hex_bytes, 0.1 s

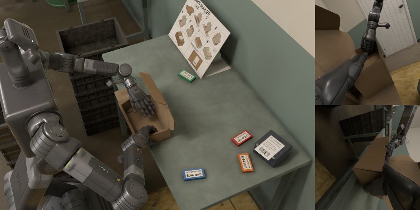R -56 1388 975, 66 72 19, -36 8 93, 7, tips 15 42 125, 21 65 124, 4 63 124, -12 64 121, -27 66 109. L -138 1410 1165, 11 91 -40, -54 39 74, 28, tips 56 -104 74, 27 -144 96, 4 -150 106, -17 -144 98, -40 -123 85. Base. Camera 1415, -2 76 65, 100 3 0

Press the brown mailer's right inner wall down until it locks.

80A801805800800800FFF800800800800800800800800800800800800800800800800800800800800800B53800800800800800800800800800800800800800800800800800800
